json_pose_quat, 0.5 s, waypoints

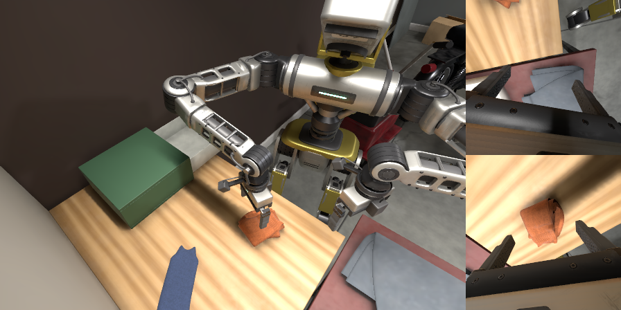R 391 -112 933, 0 0 -100, -64 -77 0, 110. L 347 140 1002, 0 0 -100, -77 64 0, 110. Base. Camera 768 18 1576, -62 -32 -72, -44 90 -2
{"right": {"position": [0.391, -0.112, 0.933], "rotation": [0.000, 0.940, -0.342, 0.000], "gripper": 0.110}, "left": {"position": [0.347, 0.140, 1.002], "rotation": [0.001, -0.422, 0.906, 0.001], "gripper": 0.110}, "base": [0.000, 0.000, 0.000]}

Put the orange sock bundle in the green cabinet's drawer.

{"right": {"position": [0.375, -0.090, 0.848], "rotation": [0.000, 0.939, -0.343, 0.000]}}
